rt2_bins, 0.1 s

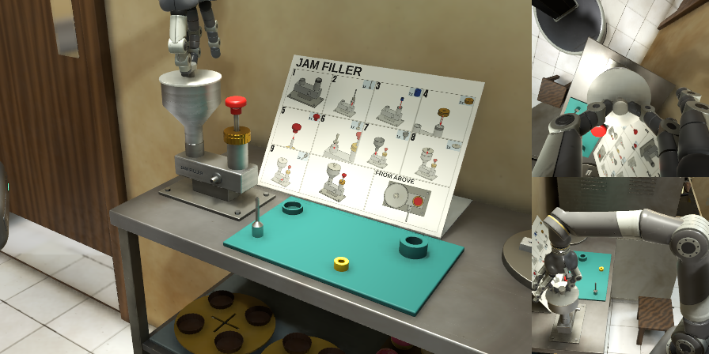R 534 158 286, 3 4 -100, 52 85 5, 22, tips 0 -24 175, 30 100 175, 0 21 177, -30 95 177. Base. Camera 261 -991 562, 32 85 -41, 93 -36 -1

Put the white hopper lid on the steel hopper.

0 128 128 132 129 128 127 215 128 126 128 128 128 128 128 131 129 128 128 128 128 128 128
